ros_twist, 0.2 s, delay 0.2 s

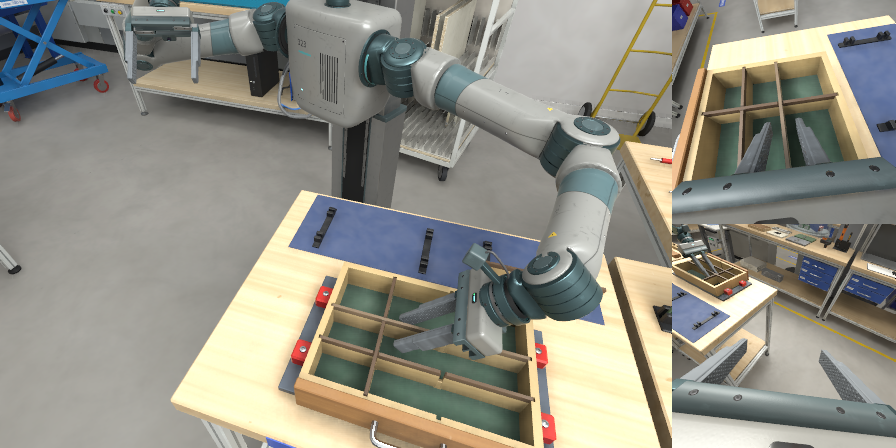R 490 -151 1150, 54 58 -61, 74 -67 2, 128. L 539 590 928, 26 -59 -77, -92 -40 0, 42. Base. Camera 880 716 1495, -56 -47 -68, -66 75 2

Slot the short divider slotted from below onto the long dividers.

right_twist: {linear: {x: 0.000, y: 0.000, z: 0.000}, angular: {x: 0.00, y: 0.00, z: 0.00}}
right_gripper: {position: 0.128}
left_twist: {linear: {x: -0.027, y: 0.045, z: 0.125}, angular: {x: 0.00, y: 0.00, z: 0.27}}
left_gripper: {position: 0.042}
cmd_vel: {linear: {x: 0.000, y: 0.000}, angular: {z: 0.00}}
